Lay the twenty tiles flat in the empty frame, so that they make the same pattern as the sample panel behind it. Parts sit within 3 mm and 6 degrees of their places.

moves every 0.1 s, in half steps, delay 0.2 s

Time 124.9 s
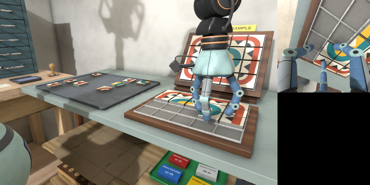C518 R546548347503600491558505581062t500461646i534520647m466520647e476432343

hold
hold
R498492503t500498500i501501500m499501500
R491482511
R480480528
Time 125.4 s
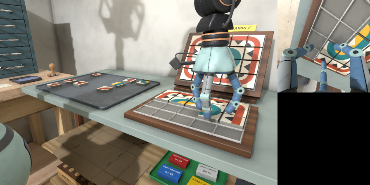C518 R546547347503600491558505581062t500461646i534519647m466520647e475431343

R467484546502502501500
R453490565
R443494578502504501500
R441496584
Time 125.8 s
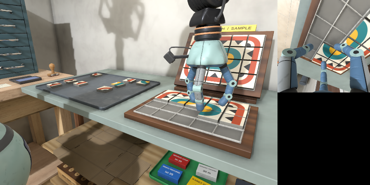C518 R542543352503600492559505581065t500460646i535520647m465520647e471428345

R440498585503502502500
R439502584503502502500
R440500583504504500500
R439500584504504500500
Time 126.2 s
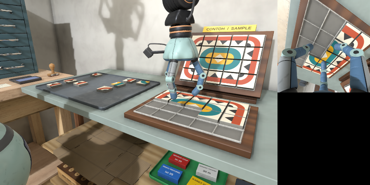C518 R529542370503600493560504580065t500460646i535520647m465520647e464424352

R439500584503502502500
R439500584503502502500
R439500584503504502500
R439500584
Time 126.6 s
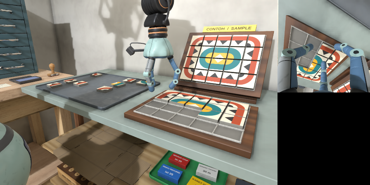C518 R515542388503600495562503578065t500460646i535520647m465520647e457422358

R440500585503502502500
R440504585505502503500
R439506584
R439508584503504502500
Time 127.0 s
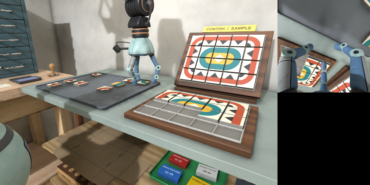C518 R502542406502600496564502577065t500460646i535520647m465520647e451422365

R439512584
R442516582503502502500
R446518577503502502500
R453518565504502500500
